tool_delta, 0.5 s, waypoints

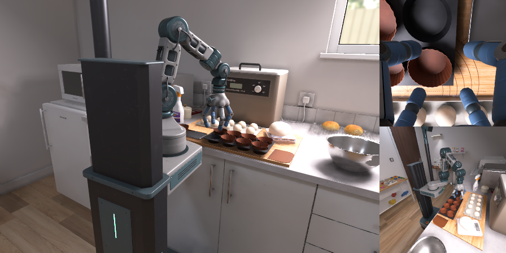R 143 349 1130, 0 100 0, -23 0 97, 79, tips 0 -49 158, 48 0 158, 0 49 158, -48 0 158. Base. Camera 1281, 1 31 95, 100 -2 0

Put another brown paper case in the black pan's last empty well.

R657581502500500500512t500494500i506500500m500506500r493500500 B500500500
